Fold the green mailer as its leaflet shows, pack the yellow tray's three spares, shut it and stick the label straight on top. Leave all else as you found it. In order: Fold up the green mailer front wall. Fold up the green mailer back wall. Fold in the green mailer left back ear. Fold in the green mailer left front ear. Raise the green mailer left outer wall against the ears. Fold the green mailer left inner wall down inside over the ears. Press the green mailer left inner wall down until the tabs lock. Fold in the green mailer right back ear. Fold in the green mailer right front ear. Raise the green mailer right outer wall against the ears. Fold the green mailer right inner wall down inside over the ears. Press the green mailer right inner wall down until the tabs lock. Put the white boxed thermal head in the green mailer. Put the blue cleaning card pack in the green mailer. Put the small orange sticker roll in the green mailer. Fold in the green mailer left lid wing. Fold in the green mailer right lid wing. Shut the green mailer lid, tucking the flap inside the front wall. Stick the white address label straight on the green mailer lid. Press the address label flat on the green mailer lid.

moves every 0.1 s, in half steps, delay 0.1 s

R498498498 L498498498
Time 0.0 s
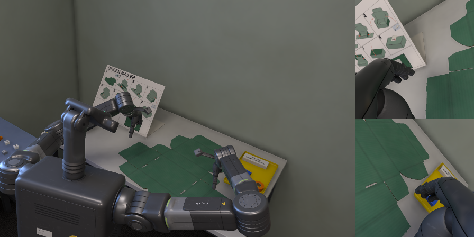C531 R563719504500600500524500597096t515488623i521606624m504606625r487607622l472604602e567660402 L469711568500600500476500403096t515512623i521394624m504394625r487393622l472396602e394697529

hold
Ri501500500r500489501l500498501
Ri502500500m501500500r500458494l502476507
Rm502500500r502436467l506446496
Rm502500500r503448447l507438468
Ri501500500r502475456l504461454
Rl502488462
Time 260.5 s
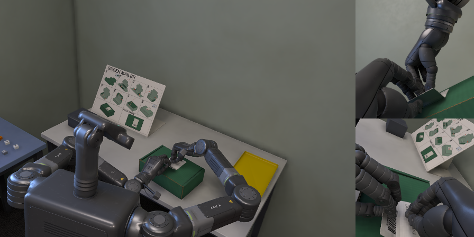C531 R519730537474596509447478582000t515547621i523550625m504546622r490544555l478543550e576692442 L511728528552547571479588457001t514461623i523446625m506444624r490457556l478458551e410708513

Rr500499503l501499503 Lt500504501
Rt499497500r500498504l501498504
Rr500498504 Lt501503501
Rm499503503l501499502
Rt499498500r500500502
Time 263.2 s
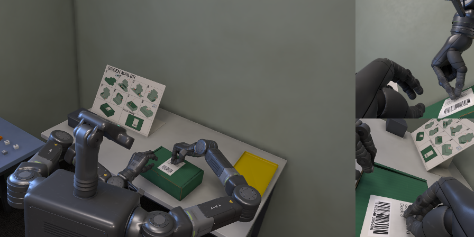C531 R519730537474596509447478582000t516541621i524550626m504545621r490541560l478541555e576691442 L495721523552547571479588457012t514467624i523439625m507440625r490460566l479461559e397703515

hold
R509494507
R517484519i500499500
R522484530
R520492531t501505499i500497499m500498499r500500501
R513506517t500491502i501501501m501501501r500499506l501498505
R504508506t500493502m502501501e496500506
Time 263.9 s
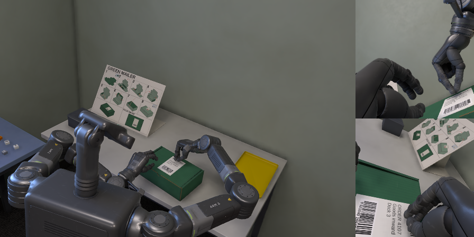C531 R523728542474596508447479582000t515541621i524550626m504551625r490541560l478541555e574692445 L495721523552547571479588457012t514467624i523439625m507440625r490460566l479461559e397703515

R491494489t500494502i500501500m502501501
R480478473t500498501l500500501
R464476455
R456482443t500501501
R456492443
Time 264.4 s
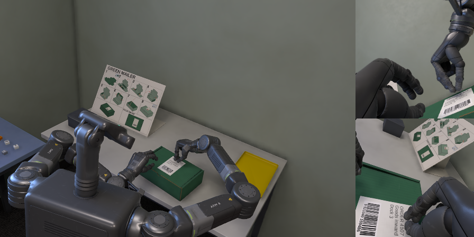C531 R521726538474596508447479582000t515534623i523547625m506551626r490540566l479539560e575690443 L495721523552547571479588457012t514467624i523439625m507440625r490460566l479461559e397703515

R462494453t500502500
R474504470t500504500e505492490
R487512483t500504500
R493522492t500504501i501503501m501499500
R496526494t500505500m501499499
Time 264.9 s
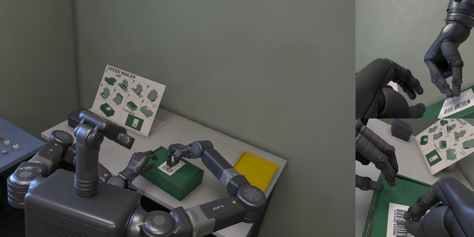C531 R513727528475596508447479582000t515537624i523547625m506551626r490540566l479539560e578688438 L495721523552547571479588457012t514467624i523439625m507440625r490460566l479461559e397703515

R496520498t500506500
Rt501510496i499498498m499495497r500500499l500500499
Rt501516494i498494497m499492496r500500497l500501498
Rt502521490i497491495m499490494l501500497
Rt504528486i496488494m499487493r500500497l501501497
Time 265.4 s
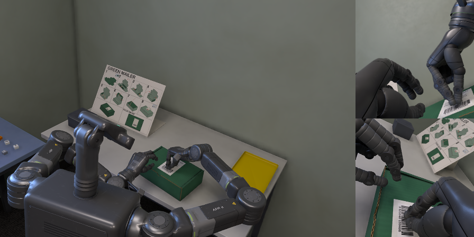C531 R513730528474596508447479582000t515541624i523548625m506549625r490540565l479539559e578689438 L495721523552547571479588457012t514467624i523439625m507440625r490460566l479461559e397703515

R500486498t503524489i497492496m498491495l501500499 Lt501506500i500494500m500494500
R500450496t502505497i501506500m500504499r500500501l500500501 L496496500t501511500i500489500m500488500
R511424487t501483501i503521501m501522503r500500502 L488492505t500514500i500486500m500486500
R526422468t502478502i503524500m501522502l500500502 L473482512t500510500
R546440448t500476502i501520501m501517501r500500502l500500502 L458474521e450474502
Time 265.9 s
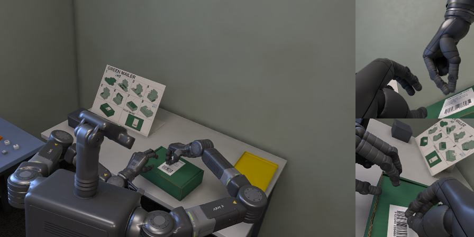C531 R514722527474596508447479582000t515542623i523554625m506554624r490540563l479539557e578687437 L494721524552547571479588457031t515476624i523430625m507430625r490460566l479461559e396703515

R563452431i500511500m500511499r500500502e528486422 L444466530e432464499
R574466422e527492408 L436462535e419462494
R580480418m500504500 L433460539e413462487
R563488433 L444468532e431470485
R531496463 L469482516
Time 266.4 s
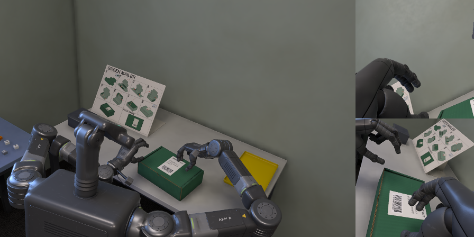C531 R530712511474596509447479582041t515519625i524575626m506575625r490540566l479539559e585684417 L481713531552547571479588457042t515481624i523425625m507425625r490460566l479461559e379695514

hold
R498500502
hold
R498496498
hold
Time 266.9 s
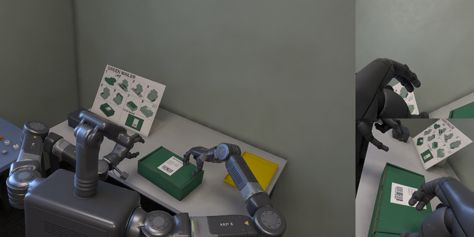C531 R534712507474596508447479582042t515518625i524575626m506575625r490540566l479539559e586684412 L478711534552547571479588457042t515482624i523425625m507425625r490460566l479461559e374693513

hold
hold
hold
hold
hold
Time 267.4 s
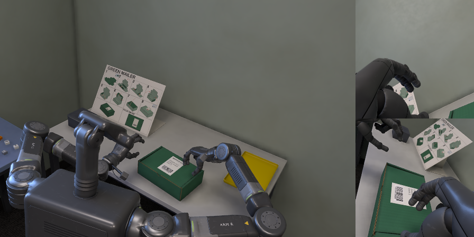C531 R534711506474596508447479582042t515518625i524575626m506575625r490540566l479539559e586684412 L478711533552547571479588457042t515482624i523425625m507425625r490460566l479461559e374693513

hold
hold
hold
hold
hold
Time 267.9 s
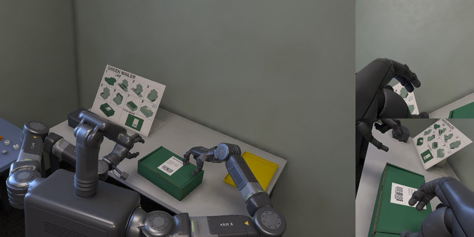C531 R534711506474596508447479582042t515518625i524575626m506575625r490540566l479539559e586684412 L478711533552547571479588457042t515482624i523425625m507425625r490460566l479461559e374693513

done
